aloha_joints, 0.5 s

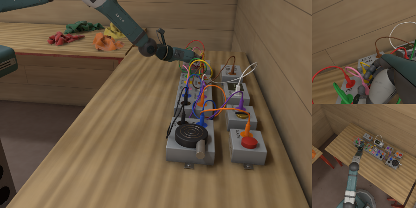R joints 53 69 69 -26 72, 584 -623 77, 86 -18 -47, -21 -98 0, 10, tips 17 29 106, 18 65 108, 6 43 72. Torso joints 681. Base. Camera -618 -833 481, 85 27 -46, 30 -95 0
[0.916, 1.205, 1.204, -0.456, 1.260, 0.11, 0.017, 0.029, 0.106, 0.018, 0.065, 0.108, 0.006, 0.043, 0.072, 0.681, 0.000, 0.000, 0.000]

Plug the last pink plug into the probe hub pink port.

[0.923, 1.174, 1.250, -0.472, 1.259, 0.26, 0.016, 0.018, 0.107, 0.017, 0.075, 0.108, 0.006, 0.043, 0.074, 0.681, 0.000, 0.000, -0.001]
